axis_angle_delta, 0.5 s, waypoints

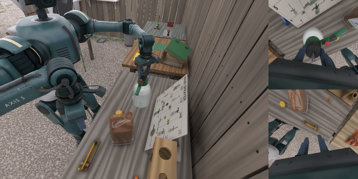R 360 -333 338, -1 0 -100, 64 -77 -1, 31. L 498 115 257, 0 0 -100, -69 -72 0, 46. Base. Camera 594 -553 746, -16 72 -68, 97 25 3

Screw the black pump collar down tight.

right position: 0.0 0.0 0.0
left position: 0.0 0.0 -0.1; rotation: -0.06 0.04 1.00 6.3; gripper: 5.7
base: 0.0 0.0 0.0
